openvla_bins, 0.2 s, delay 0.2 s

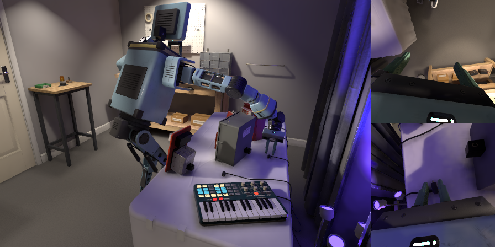R 453 152 1194, -32 87 -37, -90 -16 39, 24. L -86 -566 1818, -1 94 35, -72 -25 65, 110. Base. Camera 597, 1 -93 -36

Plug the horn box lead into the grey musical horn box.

128 132 130 128 128 128 55 128 128 128 128 128 128 255 128 128 128
